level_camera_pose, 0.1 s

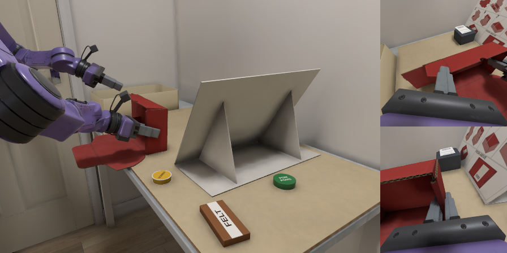R -123 268 760, 79 40 47, 51 0 -86, 13. L -276 148 955, 85 50 17, 6 23 -97, 0. Base. Camera 1112, -1 31 95, 100 2 0
R469567440579540547551500414013 L431537489585550517506523403000 B500500500

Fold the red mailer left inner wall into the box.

R470567439579540547551501414000 L434539493581558509521486403000
